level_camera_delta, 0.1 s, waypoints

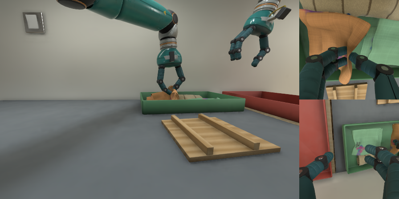R 336 -65 448, -27 96 -2, -96 -27 -10, 59, tips 0 -39 146, 12 38 147, -12 38 147. L 81 48 459, 10 100 0, 99 -10 10, 0, tips 0 8 142, 12 -9 145, -12 -9 145. Base. Head 0 10. Camera 113, 0 18 98, 100 0 0

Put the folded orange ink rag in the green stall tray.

R499500500500500500501t500500500i500500500m500500500 L510512500500500501501t500486493i500512495m500512495 B500500500 E505501
